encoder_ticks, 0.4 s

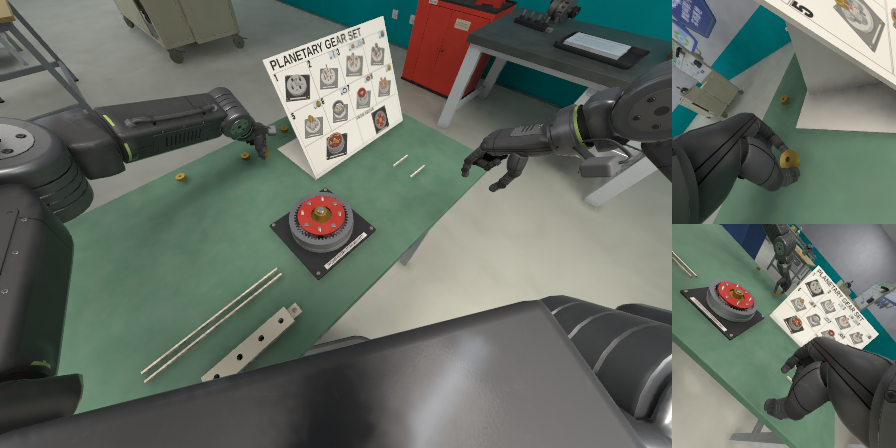R joints 125 106 -103 133 101 -74 -6, 352 -341 181, 1 0 -100, 82 58 1, 25, tips 12 13 105, 12 66 106, 5 36 62, -9 33 55, -18 33 50. L joints 96 19 -112 68 74 -46 52, 680 73 53, 0 0 -100, -98 17 0, 11, tips 13 -23 104, 12 -56 105, 6 -37 54, -8 -34 48, -18 -33 44. Torso joints 647. Base. Head -13 57. Camera 122 -17 484, 53 -12 -84, -22 -98 0
3466,3255,879,3560,3197,1206,1982,25,12,13,105,12,66,106,5,36,62,-9,33,55,-18,33,50,3141,2266,769,2824,2885,1524,2636,11,13,-23,104,12,-56,105,6,-37,54,-8,-34,48,-18,-33,44,647,0,0,2048,1906,2696

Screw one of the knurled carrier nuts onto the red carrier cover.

3465,3256,877,3560,3196,1207,1981,25,13,13,105,12,66,106,5,37,62,-9,33,55,-18,33,50,3262,2312,765,3068,2841,1384,2865,0,14,-37,100,14,-42,101,6,-37,53,-8,-35,48,-18,-34,43,648,0,0,2048,1908,2695
